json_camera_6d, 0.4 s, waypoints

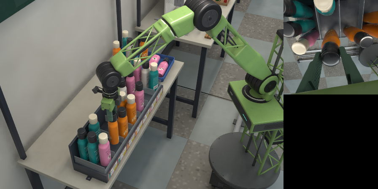R -135 101 1510, 0 74 67, 27 -64 72, 39. Base. Camera 1374, 0 -74 -67
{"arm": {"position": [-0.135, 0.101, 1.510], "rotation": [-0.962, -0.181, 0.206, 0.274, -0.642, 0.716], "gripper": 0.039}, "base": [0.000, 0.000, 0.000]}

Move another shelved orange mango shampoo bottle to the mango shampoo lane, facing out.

{"arm": {"position": [-0.136, 0.054, 1.474], "rotation": [-0.936, 0.234, -0.262, -0.351, -0.625, 0.697], "gripper": 0.030}, "base": [0.000, 0.000, 0.000]}
